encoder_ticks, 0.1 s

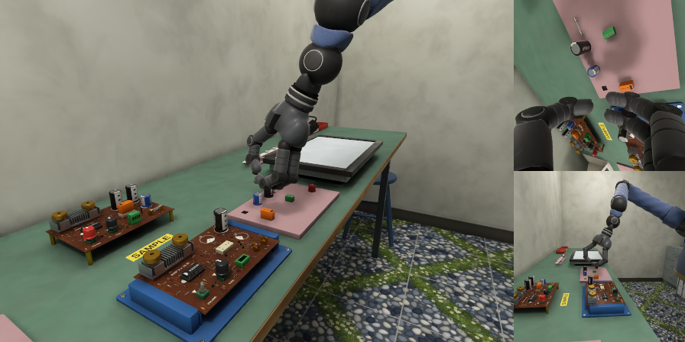R joints 125 22 -120 125 -53 -9 24, 703 20 95, 43 18 -89, -89 28 -37, 17, tips 0 -21 159, 15 19 160, -15 19 160. Torso joints 523. Camera 279 472 311, 65 -69 -31, -73 -69 -1
3470,2299,685,3472,1439,1943,2319,17,0,-21,159,15,19,160,-15,19,160,523

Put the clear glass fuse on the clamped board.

3482,2321,646,3398,1418,2093,2108,17,0,-21,159,15,19,160,-15,19,160,523
